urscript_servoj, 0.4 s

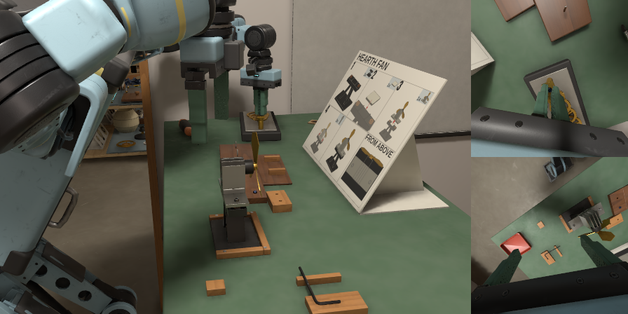R joints 5 109 61 123 -56 106 -108, 345 -342 255, 0 0 -100, 34 94 0, 110. L joints 137 55 -103 95 99 -89 87, 542 340 89, 0 0 -100, -75 67 -1, 8. Torso joints 336. Base. Camera 295 -996 440, 12 93 -34, 99 -13 -2
servoj([0.0932, 1.9044, 1.0714, 2.1549, -0.9725, 1.8523, -1.8797]) # right
rq_move(0) # right
servoj([2.3949, 0.9680, -1.7946, 1.6623, 1.7206, -1.5495, 1.5194]) # left
rq_move(237) # left
set_torso([0.336])
set_base([0.000, 0.000, 0.0000])

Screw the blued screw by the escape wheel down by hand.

servoj([0.0917, 1.9037, 1.0702, 2.1565, -0.9742, 1.8507, -1.8796]) # right
servoj([2.3844, 0.9651, -1.7847, 1.6603, 1.7140, -1.5563, 0.6384]) # left
rq_move(255) # left
set_torso([0.337])
